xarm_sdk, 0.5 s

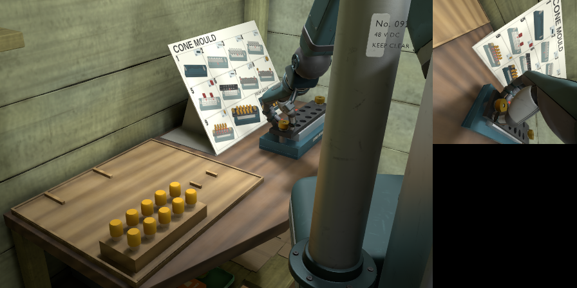R 593 188 84, 29 -27 -92, 67 74 0, 36, tips 15 21 124, 21 72 125, 4 72 125. Base. Camera -421 262 515, 89 8 -44, 10 -100 1
arm.set_servo_cartesian([592.8, 187.9, 84.0, -179.9, 23.4, 138.0])
arm.set_gripper_position(321)
arm.move_thumb(14.9, 20.7, 124.0)
arm.move_index(21.0, 71.8, 125.4)
arm.move_middle(4.1, 72.2, 125.2)
base.move(0.0, 0.0, 0.0)

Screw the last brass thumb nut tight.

arm.set_servo_cartesian([592.0, 187.3, 83.1, -180.1, 23.1, 137.7])
arm.set_gripper_position(194)
arm.move_thumb(15.1, 26.7, 124.0)
arm.move_index(20.9, 62.6, 125.4)
arm.move_middle(4.1, 62.7, 125.2)
